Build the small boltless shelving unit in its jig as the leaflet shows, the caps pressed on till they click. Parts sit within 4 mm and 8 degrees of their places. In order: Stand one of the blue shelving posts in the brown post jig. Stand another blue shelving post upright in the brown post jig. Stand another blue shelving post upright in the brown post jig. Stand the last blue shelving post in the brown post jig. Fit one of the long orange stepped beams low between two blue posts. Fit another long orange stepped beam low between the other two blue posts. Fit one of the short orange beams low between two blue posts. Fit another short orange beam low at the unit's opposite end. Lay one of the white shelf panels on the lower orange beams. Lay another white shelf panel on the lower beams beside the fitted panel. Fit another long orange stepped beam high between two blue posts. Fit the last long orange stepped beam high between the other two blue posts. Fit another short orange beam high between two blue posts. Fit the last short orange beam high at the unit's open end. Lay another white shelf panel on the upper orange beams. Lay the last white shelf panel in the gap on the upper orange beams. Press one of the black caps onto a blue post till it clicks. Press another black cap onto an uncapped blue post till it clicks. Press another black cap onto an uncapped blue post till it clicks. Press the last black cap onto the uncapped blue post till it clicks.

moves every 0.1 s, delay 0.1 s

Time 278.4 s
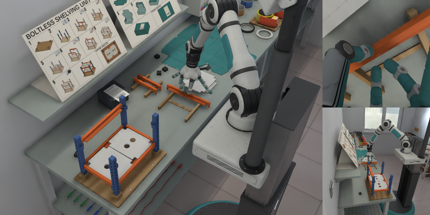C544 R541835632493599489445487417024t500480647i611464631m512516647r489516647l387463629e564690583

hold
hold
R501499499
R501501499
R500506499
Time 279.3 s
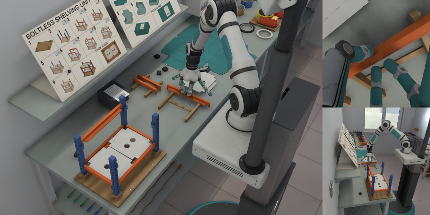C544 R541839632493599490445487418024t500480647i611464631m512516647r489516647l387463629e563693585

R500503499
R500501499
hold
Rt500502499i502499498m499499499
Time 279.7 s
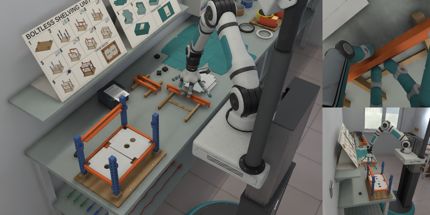C544 R541841632493599490445487418023t500480647i611464631m512516647r489516647l387463629e563693585

Rt500505499m497496499r502497500
Rt500506500m497495500r503496500
Rr503496500
Rt500504500m497496500r503496500
Rt500504500m497495500r503496500
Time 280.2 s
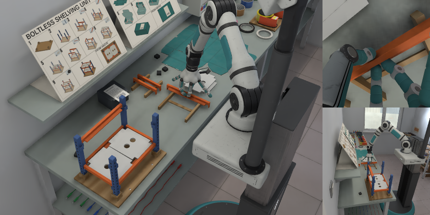C544 R541841632493599490445487418014t500486647i612464630m509512647r491512647l387463629e563693585

Rt500502499m498498499r501498499
Rt500513492i499500501m493490493r507490493l503501503
Rt500524483i496501503m488483485r512483486l506502505
Rt500528478i493502506m485479481r515479482
Rt500527479m487480483r514480483l506502505
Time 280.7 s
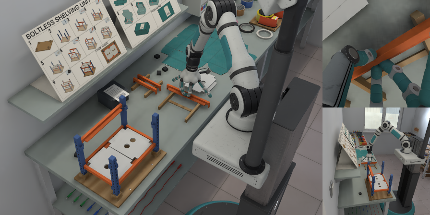C544 R541841632493599490445487418009t500488646i611464631m507510646r493511646l389464631e563693585

Ri494502505m487480484l506502505
Ri494502505l506502505
R501497499i494502504m487479483r513479483l506502504
R501495499l506502504
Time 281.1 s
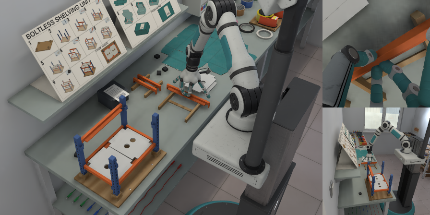C544 R541841632493599490445487418008t500489646i602467638m506510646r494510646l397467638e563693585

R500492499l506502504
R500489499i496501502m488479483l507502504
R500486500i495502503r512479483
R501484500
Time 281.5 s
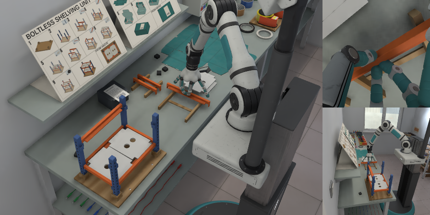C544 R541838632493599490445487418008t500489646i597468641m506510646r493510646l405469642e563690583

R501487499i495502503l504501502
hold
hold
Rm489479484l502501501
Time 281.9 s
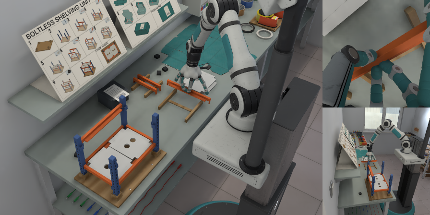C544 R541834632493599490445487418008t500488646i592470644m506510646r493510646l409470644e564688582

R500498499
R496491490500503499500
R491481477500508499500
R485470464499513499500
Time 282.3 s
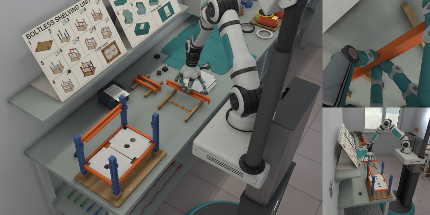C544 R539830628493599490440488421008t500488646i592470644m506510646r494510646l410471645e563684578

R481464455499516499500
R479461451499517498500
R479460450498518498500
R479460451498518499500i499500500m489478484r511478484
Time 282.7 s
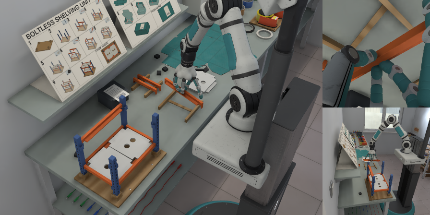C544 R531815608493599491422489438008t500488646i592470644m506510646r494510646l410471645e562669561

R479460451498518499500
R479460451498518499500
R479460451498518499500i498501501m490478484
R479460451497518499500
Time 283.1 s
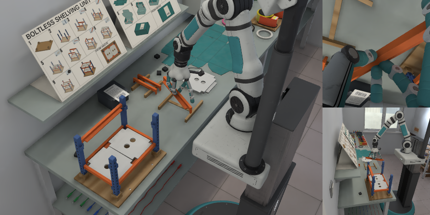C544 R522798587492599491408490461008t500488646i591471645m506510646r493510646l410471645e566658539

R479460451497518499500
R479461451498518499500
R478461451498518499500
R476464450498518499500
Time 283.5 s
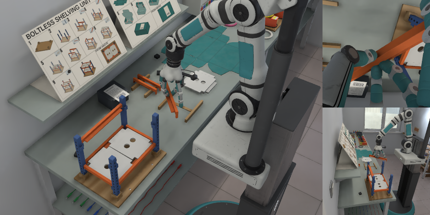C544 R512782566492599492401491488008t500488646i589471645m507510646r494510646l410471645e577653521

R474468449499519499500
R472474448500519499500
R471478448501519499500
R470480448501519499500t500527480m490478484r510478484
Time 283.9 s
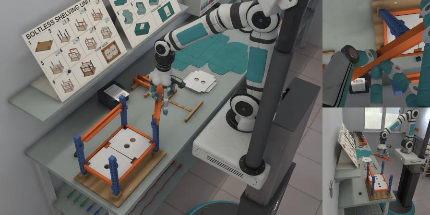C544 R503771546492600495401493512008t500488646i589471645m507510646r494510646l410471645e584652515

R469481448502519500500
R468483447502519500500
R468484446502520500500
R470493450501519500500
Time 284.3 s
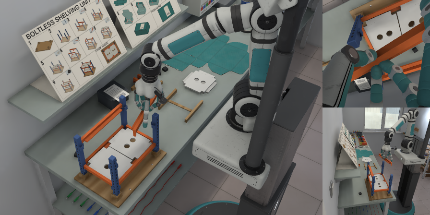C544 R488763521493600502410493543008t500488646i589471645m507510646r493510646l410471645e582652514

R474504456501516501500
R482516471501511501500m491477484
R492525486500505501500
R498521497
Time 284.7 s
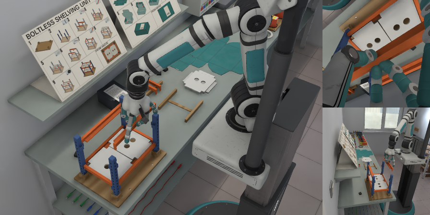C544 R480770507493600505418491557008t500488646i589471645m507510646r494510646l410471645e571653513

R501509501r509477484
hold
hold
hold
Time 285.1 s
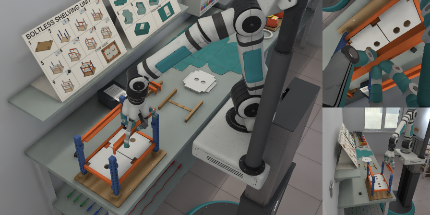C544 R480772507492600504418491557007t500488646i589471645m507510646r493510646l410471645e570654513

hold
hold
R501499501
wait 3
R501499500500501499500
R500500500
R500502500500501499500m492477484r508477483
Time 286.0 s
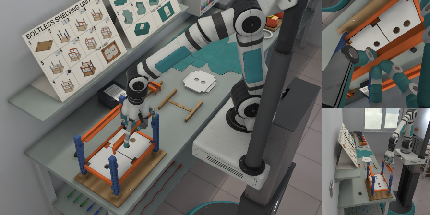C544 R480772507493600505419492558007t500488646i589471645m507510646r493510646l410471645e569654512

R500504500
R501505500
R501504501
R502504501
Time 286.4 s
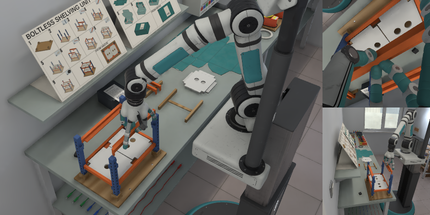C544 R479774507494600505419492558007t500488646i589471645m507509646r493509646l410471645e567654512

R502505501
R502505500
R501505500
R501505500
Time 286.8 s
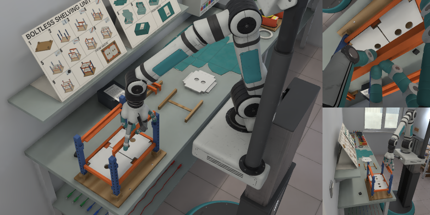C544 R479777507494600505419492558007t500488646i589471645m507509646r493509646l410471645e565655512

R501505501
R502504501
R502504501
R501504500t500528479m493477485r508478484
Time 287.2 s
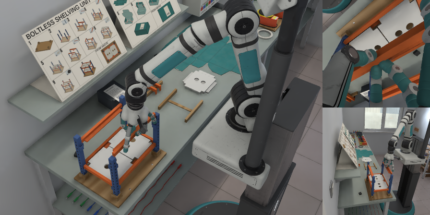C544 R479779507494600505419492558007t500488646i589471645m507509646r493509646l410471645e564655512

R501505500
R501505500
R501504501
R501504501
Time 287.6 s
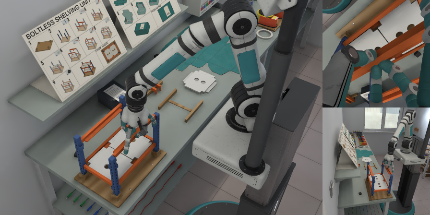C544 R479782507494600505419492558007t500488646i589471645m507509646r493509646l410471645e562655512

R502505501
R502505500
R502504500
R501504500
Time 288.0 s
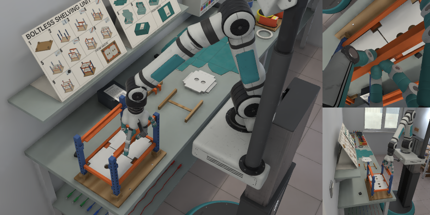C544 R479784507494600505419492558007t500488646i589471645m507509646r493509646l410471645e561656512

R501505501
R501505501m494477485r507478485
R502504501
R502504500
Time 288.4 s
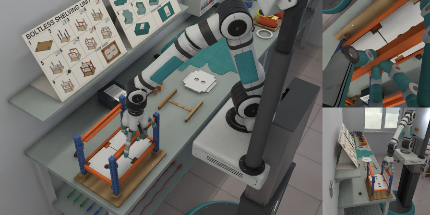C544 R479787507494600505419492558008t500488646i589471645m507509646r493509646l410471645e559656512

R502505500
R501505500
R501505500
R501504501
